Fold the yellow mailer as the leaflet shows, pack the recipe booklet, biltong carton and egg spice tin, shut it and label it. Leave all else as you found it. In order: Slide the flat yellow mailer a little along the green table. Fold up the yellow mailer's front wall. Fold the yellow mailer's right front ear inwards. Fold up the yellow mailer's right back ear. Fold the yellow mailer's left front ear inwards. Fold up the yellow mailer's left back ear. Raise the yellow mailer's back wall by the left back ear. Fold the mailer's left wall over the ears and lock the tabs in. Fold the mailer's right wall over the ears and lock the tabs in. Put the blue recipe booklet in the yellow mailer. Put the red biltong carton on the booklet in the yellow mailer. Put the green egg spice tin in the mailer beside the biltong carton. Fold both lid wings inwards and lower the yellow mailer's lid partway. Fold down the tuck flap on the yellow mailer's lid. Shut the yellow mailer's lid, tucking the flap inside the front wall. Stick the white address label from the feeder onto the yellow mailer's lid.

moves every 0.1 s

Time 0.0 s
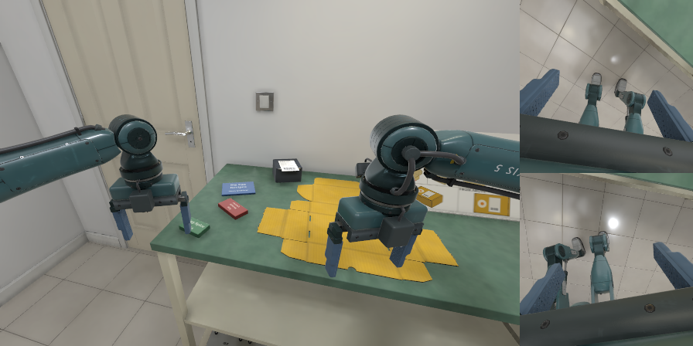C526 R546576314500600500599500517110e616534291 L446581339500600500598500517110e398537282 E491526

hold
R500498500 L500498500
R500491500e500491500 L500491500e500491500
R500483500e500482500 L500483500e500482500
R500476500e500476500 L500476500e500476500
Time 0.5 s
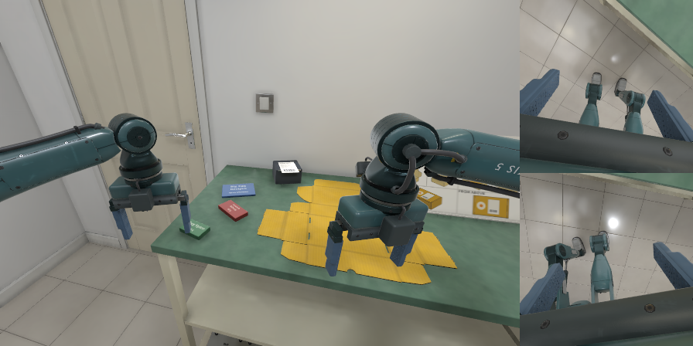C526 R546575314499600500599500517110e616534290 L446581339500600500598500517110e398537282 E491526

R500473500e499476500 L500473500e500475500
R500473500e499477500 L500474500e501477500
R500479500e500481500 L500479500e500481500
R500482500e500482500 L500482500e500482500
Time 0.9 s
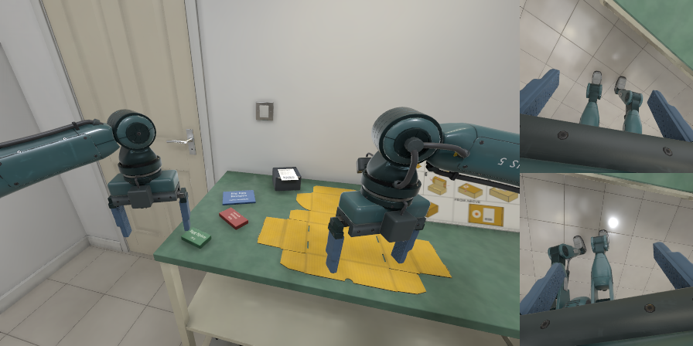C526 R546573314499600500599500517110e616533291 L446579339499600500598501517110e398536282 E491526

R500484500e500482500 L500483500e500482500
R500483500e500482500 L500482500e500482500
R500484500e500483500 L500484500e500483500
R500489500e501485500 L500490500e499486500
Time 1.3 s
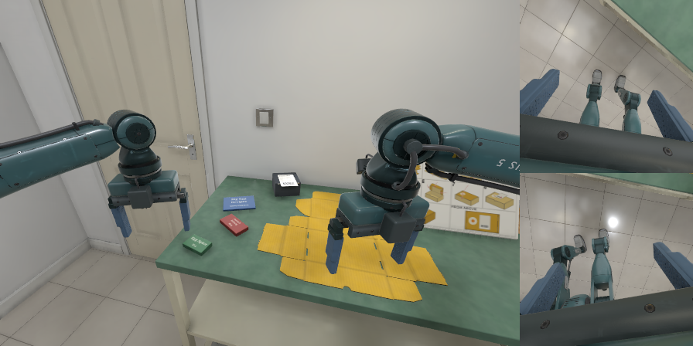C526 R546574314500600500599500517110e616533291 L446579339500600500598501517110e398536282 E491526

hold
L500500500
hold
hold
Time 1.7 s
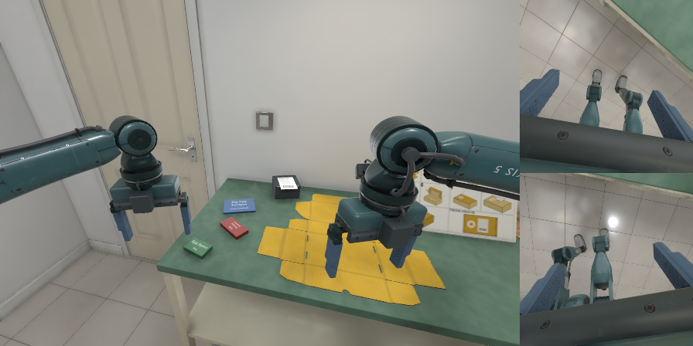C526 R546576314500600500599500517110e616534290 L446582339500600500598501517110e398538282 E491526

hold
B501498497
B506494489
B512487477
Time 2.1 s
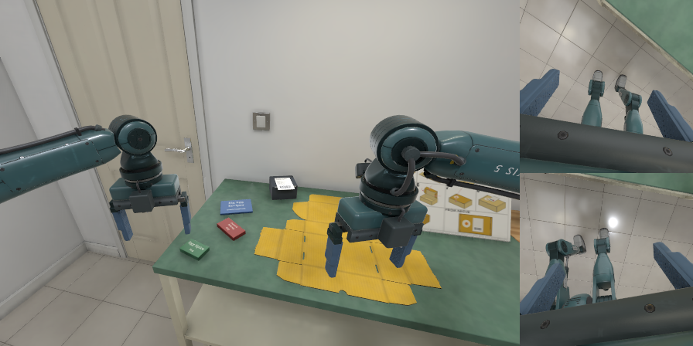C526 R546576314500600501599500517110e616534291 L447581339500600500598500517110e399538283 E491526

B518479464
B523472454
B526468446
B529465441
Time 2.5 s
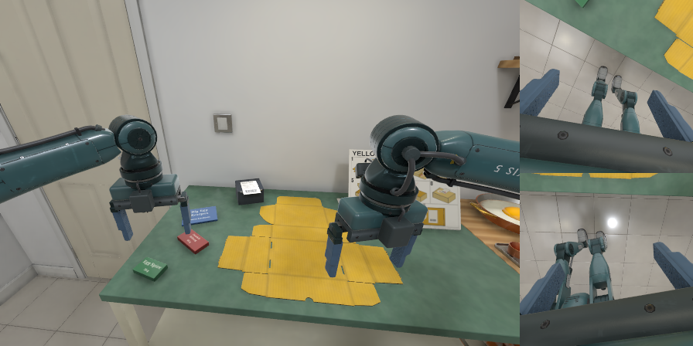C526 R546576314500600500599500517110e613534291 L447582339500600500598500517110e395538278 E491526

B529463439
B529464440
B527466443
B525470449
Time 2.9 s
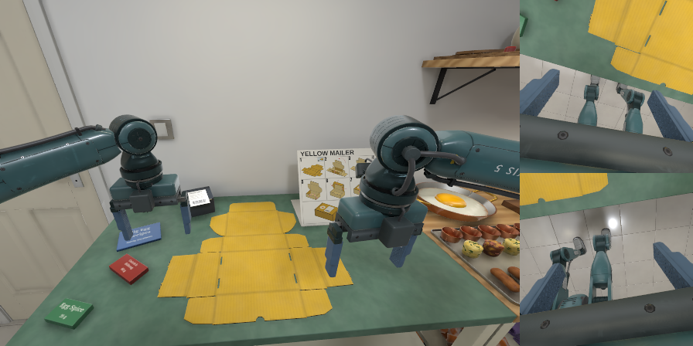C526 R546576314499600500599501517110e613534291 L446582339499600500598501517110e395538279 E491526

B520475458
B515482469
B509490481
hold
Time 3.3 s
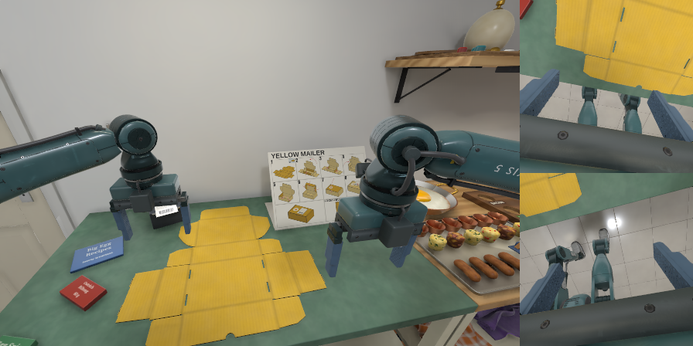C526 R546576314499600500599501517110e615534290 L446581338499600500598501517110e397538282 E491526

hold
hold
hold
hold
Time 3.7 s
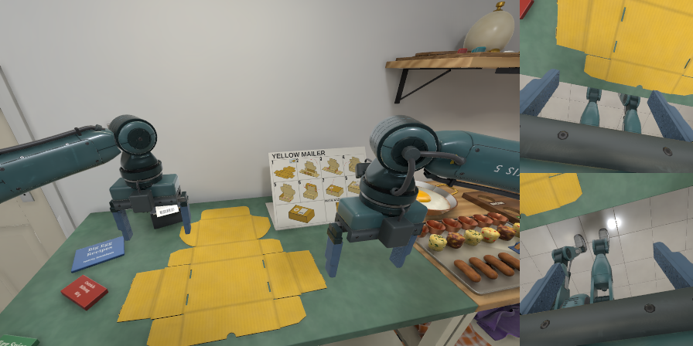C526 R546576314500600500599500517110e616534291 L446581339499600500598501517110e398538282 E491526

hold
hold
E502504
E510524
E521552
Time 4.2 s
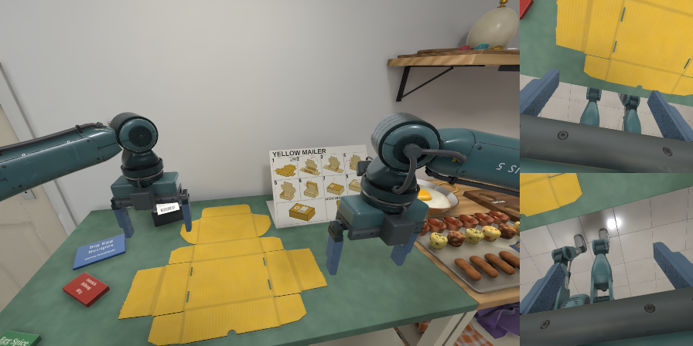C528 R547575314500600500599500516110e617534289 L448581339500600500599501516110e399537283 E491527

E531577
E534583
E527565
hold
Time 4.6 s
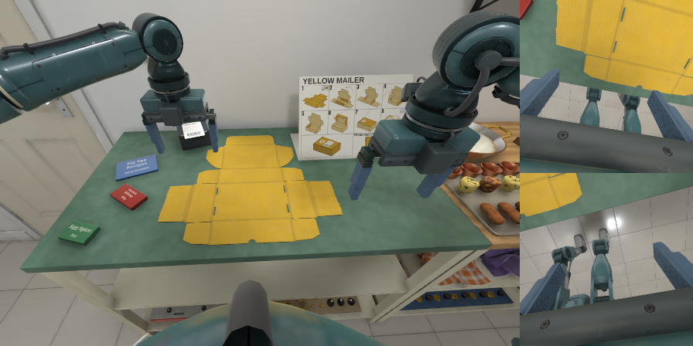C545 R558568309500600500600500503110e624526276 L462574347499600500600501504110e407530298 E499545

hold
hold
hold
hold
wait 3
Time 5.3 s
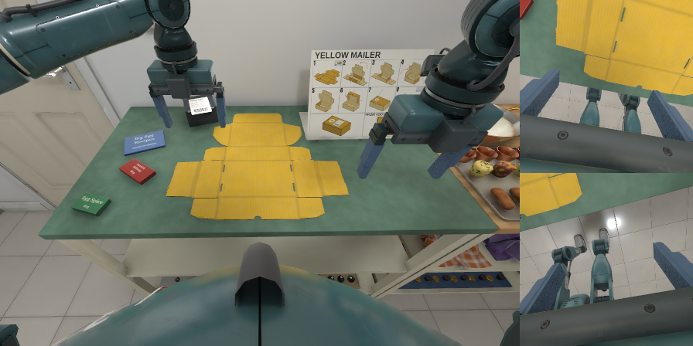C549 R560567309500600500600500501110e625525274 L465573349499600500600501501110e409529301 E500548

L501500501501502500500
L504500502503504499500
L506501504504507498500
L508501505506510497500e500497500
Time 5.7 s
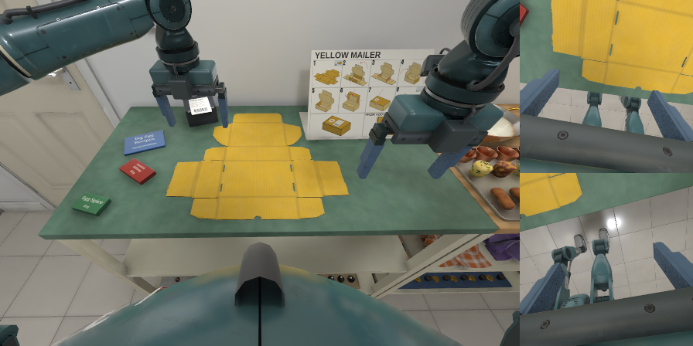C549 R560567309500600500600500501110e625525274 L467573350501600504600499494110e408529302 E500548

L511500507508513497500e498495498
L514499508510516497500e498495498
L516499509511520497500e499496499
L519498508513523497500e497497498
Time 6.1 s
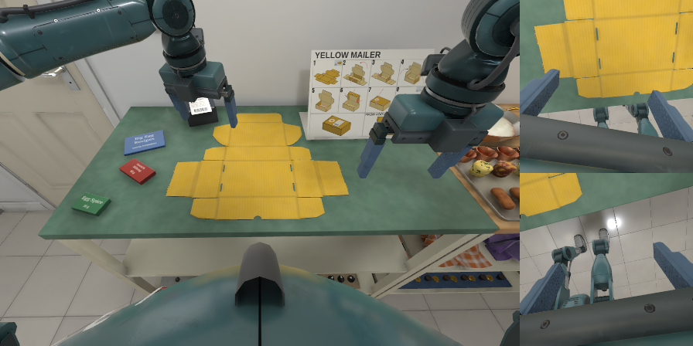C549 R560567309500600500600500501110e625525274 L473573354508598517595498468110e408527301 E500548

L522497508515525497500e496496497
L525495507517528497500e496496497
L528493506519531497500e495494496
L530491506522534498500e495494496
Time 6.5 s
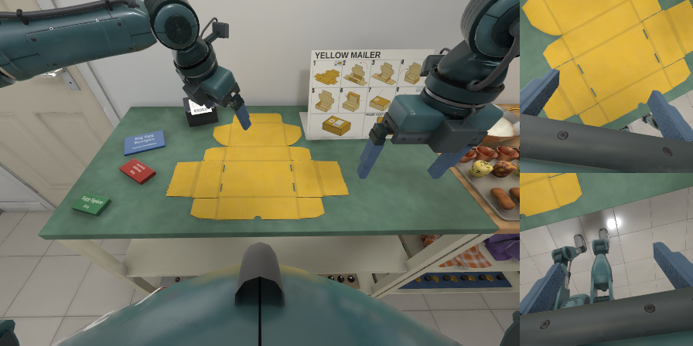C549 R560567309500600500600500501110e625525274 L484570357523591535573507432110e407525300 E500548

L531489506525535499500e496497497
L532484509530536501500e496498497
L530479516535536502500e497500498
L527473525541534505500e498501499
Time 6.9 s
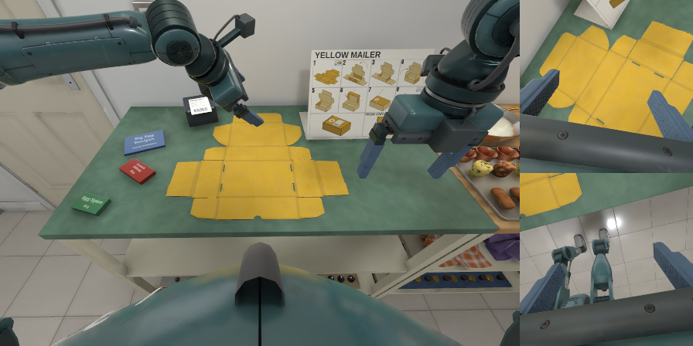C549 R560567309500600500600500501110e625525274 L496564361542574552537539415110e405524299 E500548

L521470531544531507500
L516468532546527509500
L511467530547524511500
L510469523547523514500
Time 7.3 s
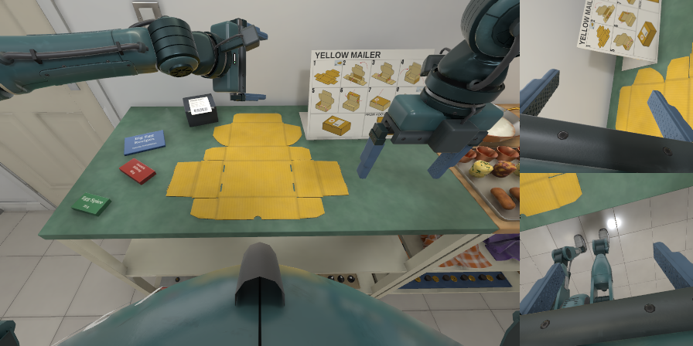C549 R560567309500600500600500501110e625525274 L503549375562536570493591459110e405526299 E500548

L511473514548522517500
L512478506549522520500
L512485498549522522500
L512494491548523524500
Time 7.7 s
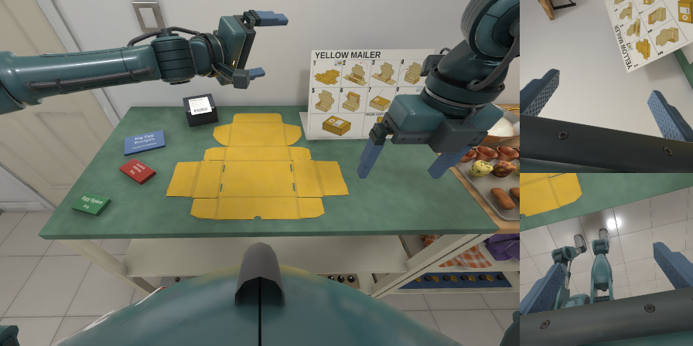C549 R560567309500600500600500501110e625525274 L508542377575513565465591523110e404531299 E500548

L513502484548524526500
L514509478548525526500
L515517472546526526500
L514524469545528527500
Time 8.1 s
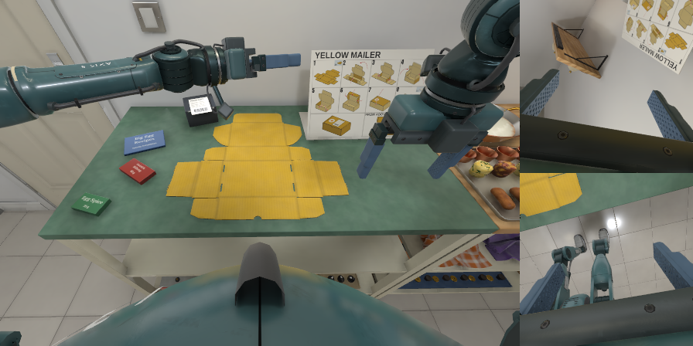C549 R560567309500600500600500501110e625525274 L514545368591509540459536584110e405535300 E500548

L511531467543529527500
L505538468540530527500e506505504
L498543472538530528500e508505505
L490546477535530528500e507502504
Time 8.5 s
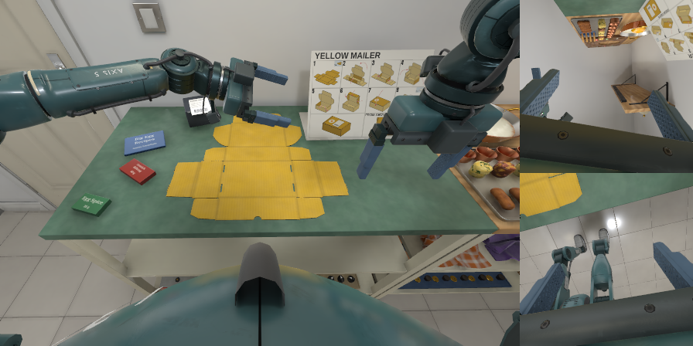C549 R560567309500600500600500501110e625525274 L516563354593536508506465593110e407537301 E500548

L483548482531529528500e507501504
L477547488528528528500e507502504
L471546494525527528500e507503504
L466541499521526527500e507502504
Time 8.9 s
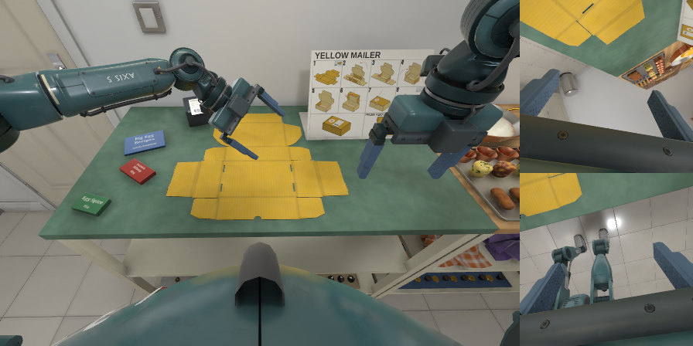C549 R560567309500600500600500501110e625525274 L505582350571570495558447562110e410538303 E500548

L463537502518524526500e507501504
L462532505515521525500e505501503
L461526507513519524500e505501503
L462520508511518522500e504501503
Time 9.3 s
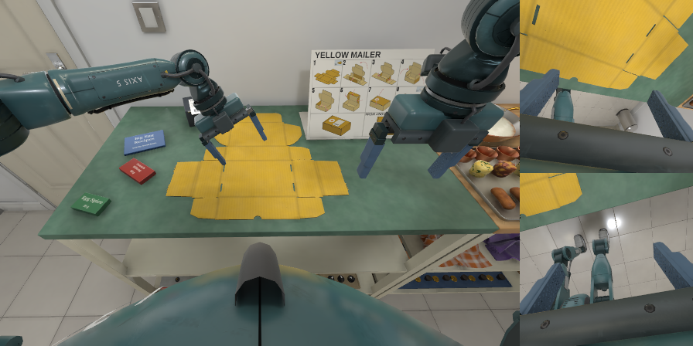C549 R560567309500600500600500501110e625525274 L491593351544590494586460533110e412539304 E500548

L464516508509516521500e504501503
L468512508507513519500e504501503
Re501501500 L471508508505511517500e505501502
L474505507503509515500e504502501
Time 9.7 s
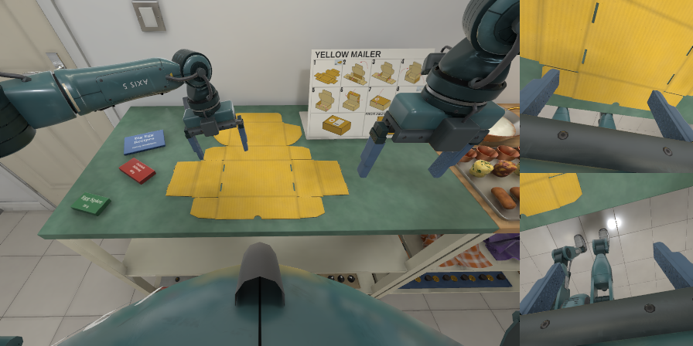C549 R560566309499600501600501501110e625526274 L476599355514599498599487509110e414539305 E500548

L479503506503507512500e504501502
L484503504502505509500e502500501
L488501503501504507500e501499500
L492500502501502505500e502500501
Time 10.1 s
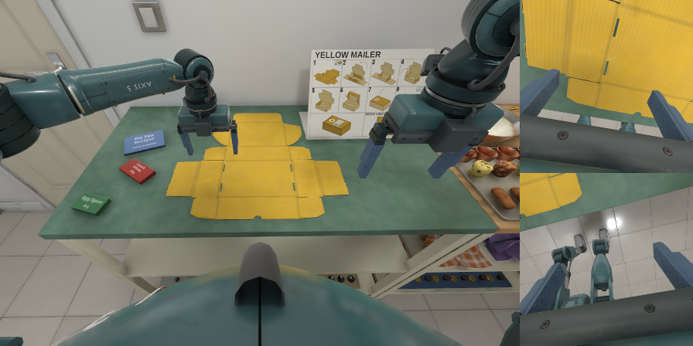C549 R560567309500600500600500501110e625525274 L469600357501600500600499502110e415539305 E500548

L497500501501501502500
hold
hold
R487519496504500500460 L516517509500500500460
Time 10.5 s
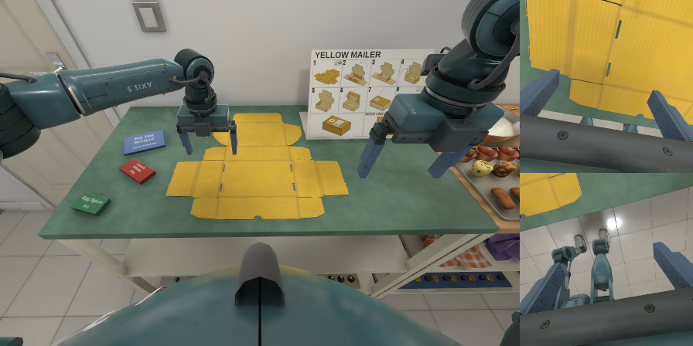C549 R560567309500600500600500501110e625525274 L469600357500600500600500501110e415540305 E500548

R473538493509500500460e494506512 L532533518499500500460
R467548491511499500460e489508519 L541543521499500500460
R467547492512499501460e485511523 L538540520500500499460
R466547490512500501460 L524526513
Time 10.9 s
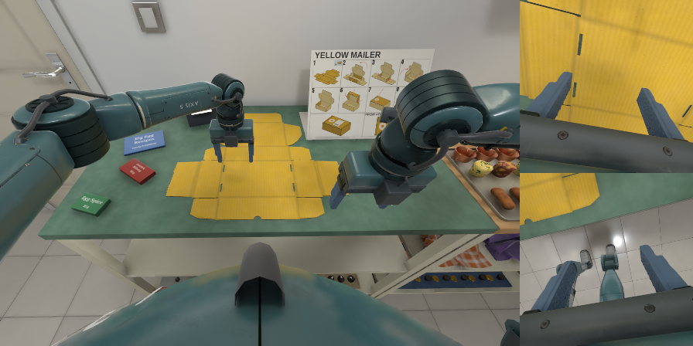C549 R546587305500599517600500501075e620529282 L484617365500600499600500501077e433548310 E500548

R466546490511500501460
R466546490511499501460 L501501501
R466546491511499501460
R467546491512500501460 L501500500
